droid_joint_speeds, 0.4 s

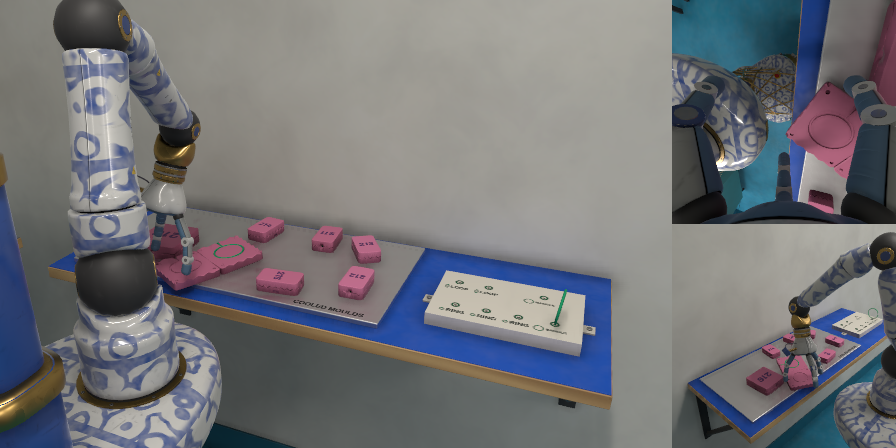R joints -41 9 -24 126 20 62 34, 308 150 62, -30 15 -94, 83 -45 -34, 140, tips 0 -78 146, 68 39 147, -67 39 146. Torso joints 424. Base. Camera -530 -577 584, 85 35 -40, 38 -92 0

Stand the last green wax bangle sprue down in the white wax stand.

[-0.01, -0.07, -0.13, -0.04, -0.16, -0.02, 0.75, 0.13, 0.000, 0.028, 0.000, -0.021, -0.011, 0.000, 0.024, -0.014, 0.000, 0.000, 0.000, 0.000, 0.000]
